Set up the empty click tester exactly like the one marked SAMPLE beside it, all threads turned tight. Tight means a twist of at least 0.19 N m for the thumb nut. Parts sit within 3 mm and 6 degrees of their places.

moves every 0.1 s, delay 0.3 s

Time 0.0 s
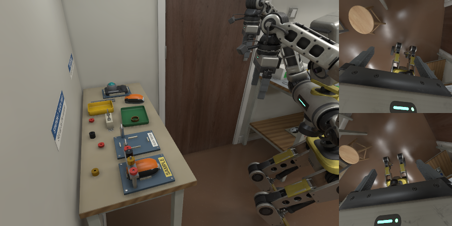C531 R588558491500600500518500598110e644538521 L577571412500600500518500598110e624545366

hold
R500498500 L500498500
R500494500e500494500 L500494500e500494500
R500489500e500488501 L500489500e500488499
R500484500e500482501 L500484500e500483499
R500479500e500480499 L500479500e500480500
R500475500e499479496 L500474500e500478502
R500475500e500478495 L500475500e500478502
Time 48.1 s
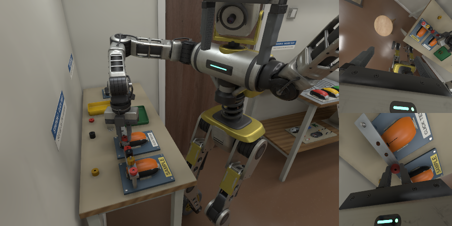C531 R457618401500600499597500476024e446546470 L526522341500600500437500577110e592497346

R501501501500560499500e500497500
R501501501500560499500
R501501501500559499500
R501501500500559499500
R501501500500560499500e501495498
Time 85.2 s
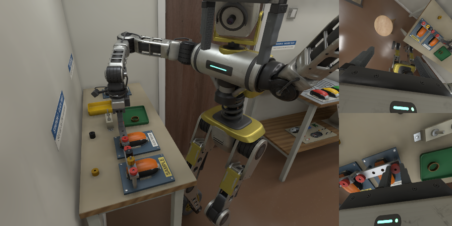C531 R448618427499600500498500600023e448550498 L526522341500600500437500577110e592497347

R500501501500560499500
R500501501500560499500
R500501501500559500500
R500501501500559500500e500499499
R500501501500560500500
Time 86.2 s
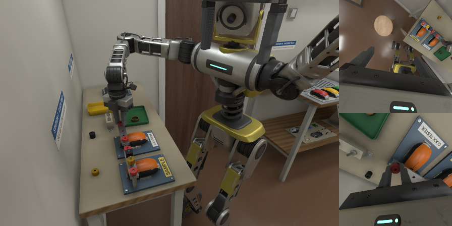C531 R448618427500600500581500441023e448550498 L526522341500600500437500577110e592496346

R500501501500560500500
R500501501500560499500e500500498
R500501501500559499500
R500501501500559500500
R500501501500558500500e500500498
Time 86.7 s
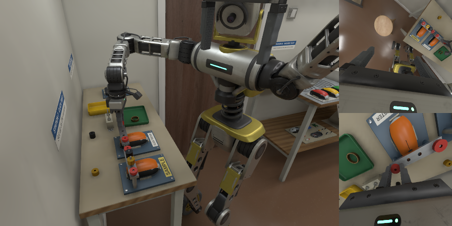C531 R448618427500600500482500402024e448550498 L526522341500600500437500577110e592496346

R500501501500547499500
R500501501500532500500
R500501501500517500500
hold
R500501501500501500500
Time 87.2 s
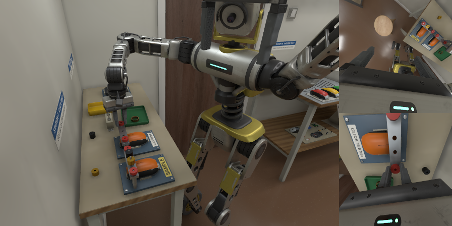C531 R448618427500600500409500460024e448550498 L526522341500600500437500577110e592496346

hold
R500501501500498500511
R500501501500491500500
R500500500500480500500
R500500499500463500500e500496499
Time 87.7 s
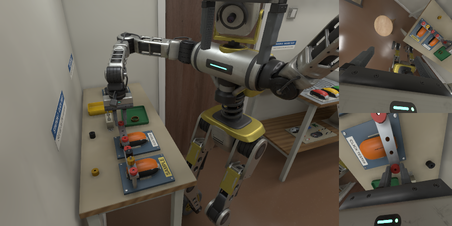C531 R448618427500600500405500469024e448550498 L526522341500600500437500577110e592496346

R500500499500449500500
R500499499500442500500
R500500500500441500500
R499500500500441500500
R500500500500441500500e500498500
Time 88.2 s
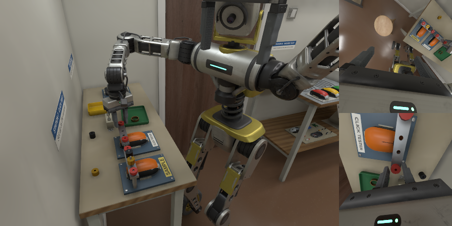C531 R448619427500600500441500419034e448549497 L526522341500600500437500577110e592496346

R500500500500440500500
R500500500500440500500
R500500500500441500500
R500500500500441500500e500498501
R500500500500440500500
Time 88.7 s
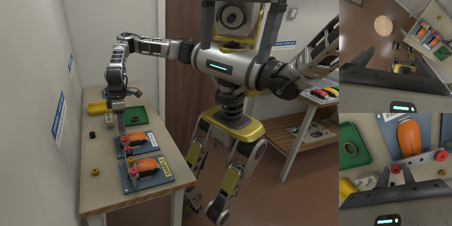C531 R448619427500600500537500407034e448549497 L526522341500600500437500577110e592496346

R500500500500440500500
R500500500500441500500
R500500500500441500500e500498500
R500500500500440500500
R500500500500440500500
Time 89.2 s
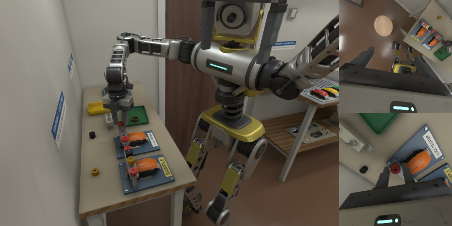C531 R448619427500600500600500503034e448550497 L526522341500600500437500577110e592496346

R500501501500441500500
R500500500500441500500e500499499
R500499500500441500500
R500499500500440500500
R500501500500440500500
